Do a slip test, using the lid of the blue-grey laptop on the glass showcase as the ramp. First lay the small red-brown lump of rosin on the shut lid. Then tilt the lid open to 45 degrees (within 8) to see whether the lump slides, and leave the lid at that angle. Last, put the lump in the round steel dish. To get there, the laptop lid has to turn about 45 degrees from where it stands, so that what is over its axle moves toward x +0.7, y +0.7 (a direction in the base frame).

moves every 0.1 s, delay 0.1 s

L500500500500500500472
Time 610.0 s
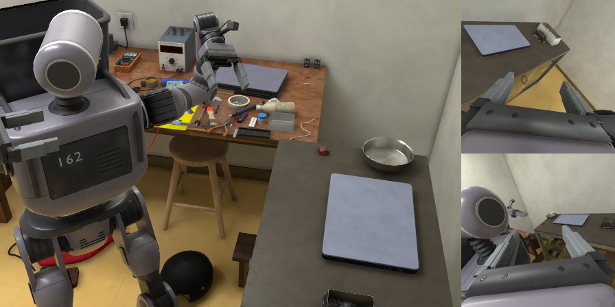C536 R411648480585508552551512415094e337709435 L503672571531550419416474452094e482711641

L503502501500499500500
L509506502501496500500
L520514505502492499500
L531523508504487498500
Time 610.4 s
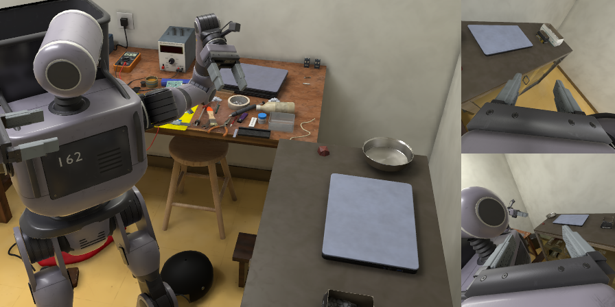C536 R411648480585508552551512415094e337709435 L508675572536551422419476446066e479713641

L537527510505485498500
L539528510505484499500e489513499
L539529510504483499500e497517494
L539530510504483498500e496516494
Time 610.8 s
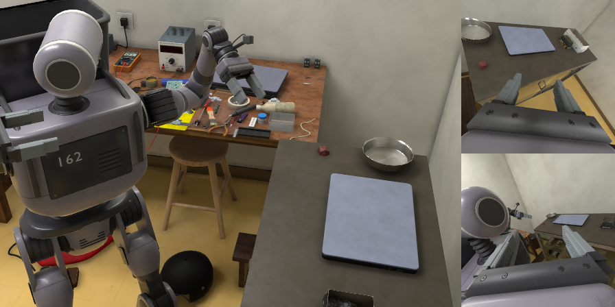C536 R411648480585508552551512415094e337709435 L524687575554555436434481428066e475719640

L540531510505483498500e491510498
L540531511506482498500e489504501
L539532511505482498500e491501501
L537531510505483498500e496500501
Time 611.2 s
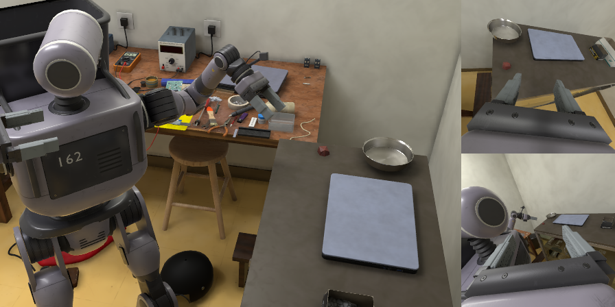C536 R411648480585508552551512415094e337709435 L542701580569557456454488412066e471722640

L536530509505484498500
L536530508504483498500e504491503
L535530509504483498500
L533529509505484498500
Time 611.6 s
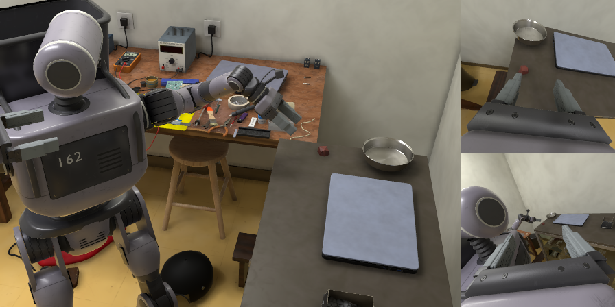C536 R411648480585508552551512415094e337709435 L557714584579558479477495403066e472720641

L527524507504487499500
L518516505502491499500
L509508503501495499500
hold
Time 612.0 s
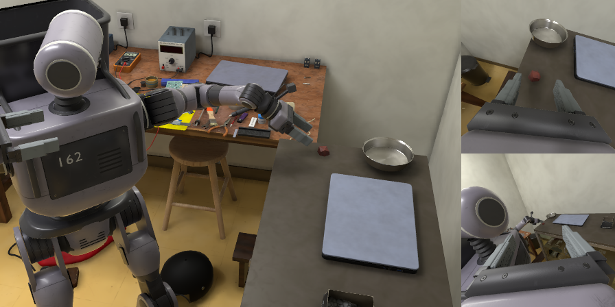C536 R411648480585508552551512415094e337709435 L565722586582557492491500400066e477718640

hold
L501500500
L505503500
L510508500
L516513500
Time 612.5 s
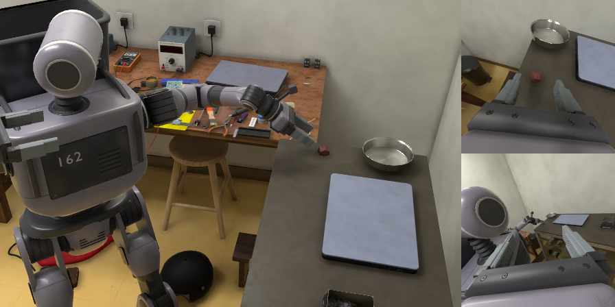C536 R411648480585508552551512415094e337709435 L567723586582557493491500400066e478718640

L520516500
L519515500e510503494
L517514499
L514512499
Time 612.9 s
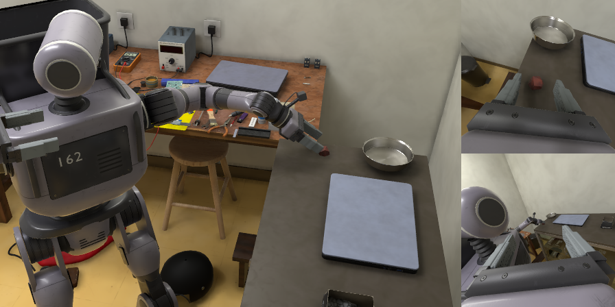C536 R411648480585508552551512415094e337709435 L575729586582557493491500400066e482718638

L511510499
L507507500500499500500
L505505500
L503502500
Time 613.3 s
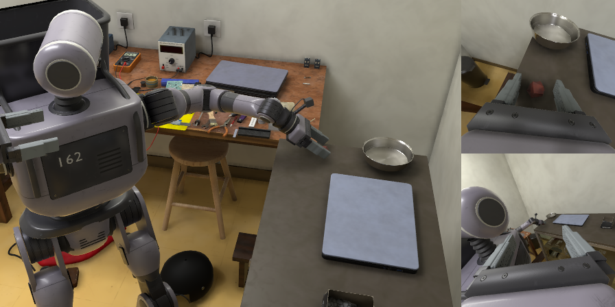C536 R411648480585508552551512415094e337709435 L579733586582557493492500400066e484718637

hold
hold
L500500500500500500496
hold
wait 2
